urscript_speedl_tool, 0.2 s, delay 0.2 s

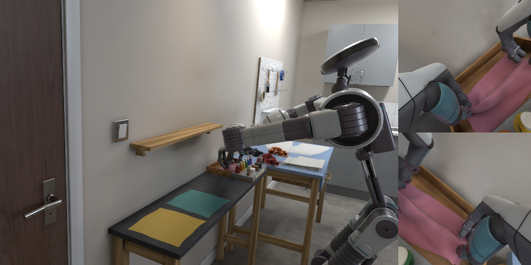R 291 601 2072, 0 100 -1, -95 1 30, 15, tips 21 37 153, 30 73 155, 6 73 155. L 209 578 1893, 3 100 -3, 79 -4 -61, 0, tips 20 -47 154, 29 -63 155, 5 -59 154. Base. Camera 1437, 1 19 98, 100 -6 0

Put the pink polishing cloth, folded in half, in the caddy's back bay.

speedl(in_tool([0.000, 0.000, 0.000, 0.00, 0.00, 0.00]), a=5) # right
rq_move(252) # right
set_thumb([0.001, 0.014, 0.000]) # right
set_index([0.000, -0.020, 0.001]) # right
set_middle([0.000, -0.015, 0.000]) # right
speedl(in_tool([-0.003, -0.010, 0.001, 0.03, 0.00, 0.00]), a=5) # left
rq_move(255) # left
set_thumb([0.000, 0.000, 0.000]) # left
set_index([0.000, 0.000, 0.000]) # left
set_middle([0.000, 0.000, 0.000]) # left
set_base([0.000, 0.000, 0.00])
